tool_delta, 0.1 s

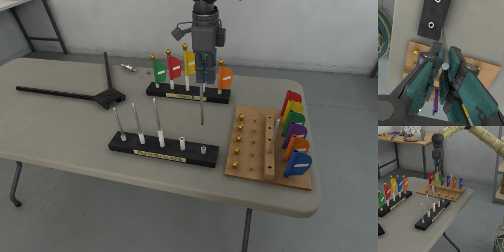R 32 337 592, 1 100 0, 25 0 97, 9. Camera 1394, -3 66 75, 100 5 0

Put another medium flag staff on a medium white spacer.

R545476515500501500491
